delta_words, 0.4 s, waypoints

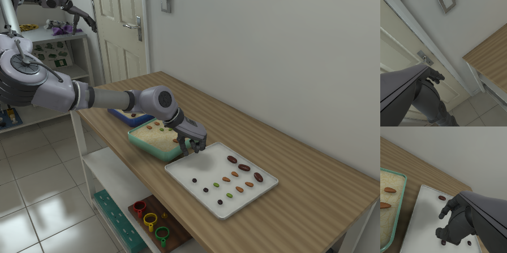R 10 532 743, -1 100 0, 97 1 26, 10, tips 15 29 124, 22 64 126, 5 43 74, -11 40 66, -27 37 59. L -573 363 1620, 0 100 0, -80 0 -60, 96, tips 15 12 123, 26 -105 124, 5 -106 125, -16 -106 122, -40 -102 103. Base. Camera 613, 0 51 86, 100 -1 0

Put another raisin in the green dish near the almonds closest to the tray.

R right 45 down 18 near 98 ccw 12 close 1t500501500i500500500m500500500r500500500l500500500 L right 0 tipaway 0 B500500500
